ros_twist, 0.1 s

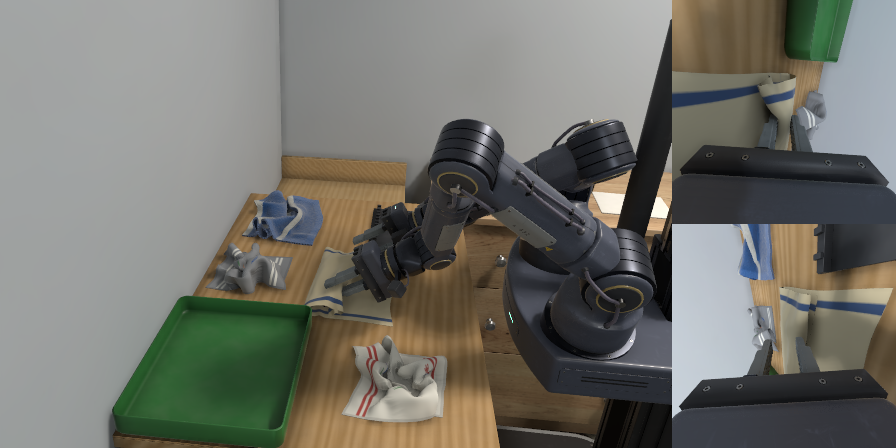R 490 -49 60, 87 -1 -50, -50 0 -87, 33. L 538 74 30, 86 -1 -51, 51 -1 86, 18. Base. Camera 418 1105 706, 10 -88 -46, -99 -13 2

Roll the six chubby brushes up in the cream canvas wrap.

right_twist: {linear: {x: 0.013, y: 0.008, z: 0.001}, angular: {x: 0.02, y: 0.17, z: 0.00}}
right_gripper: {position: 0.073}
left_twist: {linear: {x: 0.000, y: 0.000, z: 0.000}, angular: {x: 0.00, y: 0.00, z: 0.00}}
left_gripper: {position: 0.018}
cmd_vel: {linear: {x: 0.000, y: 0.000}, angular: {z: 0.00}}
